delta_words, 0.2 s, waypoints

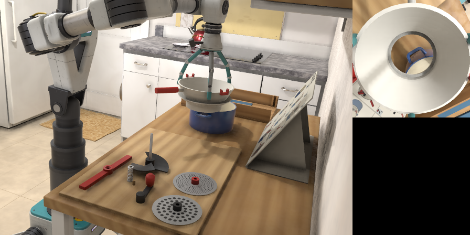R 136 350 1252, 0 100 0, -2 0 100, 175, tips 0 -107 192, 93 54 192, -93 54 192. Base. Camera 531, 3 35 94, 100 -8 0

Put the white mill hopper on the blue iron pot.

R right 19 up 3 away 42 ccw 12t500521507i475484509m526485510
